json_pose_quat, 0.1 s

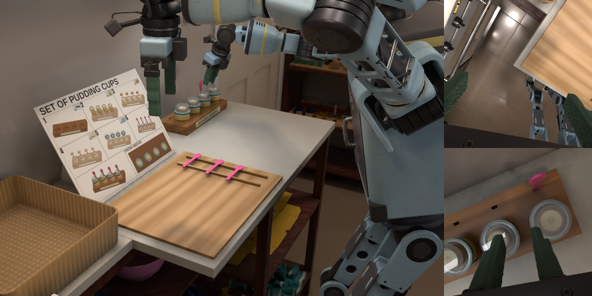R 565 -579 996, 33 -14 -93, -48 -88 -3, 30. L 507 362 1255, 0 0 -100, 0 -100 0, 110. Base. Camera 290 1198 1560, 11 -90 -43, -99 -13 2
{"right": {"position": [0.565, -0.579, 0.996], "rotation": [0.028, 0.953, -0.244, 0.179], "gripper": 0.030}, "left": {"position": [0.507, 0.362, 1.255], "rotation": [0.001, -1.000, 0.000, 0.001], "gripper": 0.110}, "base": [0.000, 0.000, 0.000]}

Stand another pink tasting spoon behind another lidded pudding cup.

{"right": {"position": [0.549, -0.538, 0.988], "rotation": [0.006, 0.945, -0.305, 0.121]}, "left": {"position": [0.507, 0.362, 1.256]}}
